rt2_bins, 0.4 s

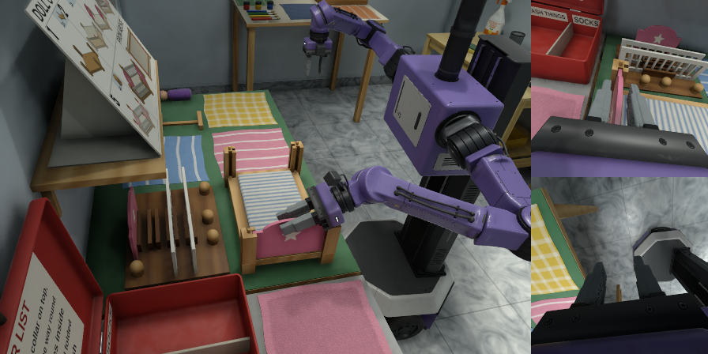R 350 -370 142, 0 0 -100, -100 -9 0, 43. L 584 416 147, 91 8 -41, 9 -100 0, 26. Base. Camera 734 1033 793, -12 -76 -63, -99 12 5

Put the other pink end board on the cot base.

0 128 128 128 128 128 128 137 127 127 149 127 126 133 183 128 128 128
